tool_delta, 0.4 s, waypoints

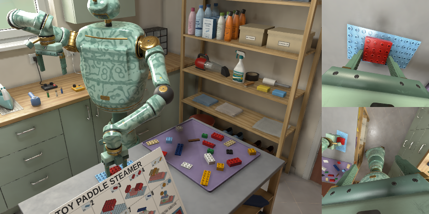R -487 393 1151, 0 100 0, -94 0 35, 110. L -207 813 945, 0 100 0, 82 0 57, 70. Base. Camera 838, 0 45 89, 100 1 0

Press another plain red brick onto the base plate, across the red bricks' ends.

R500500500 L499512473500500495500 B500500500
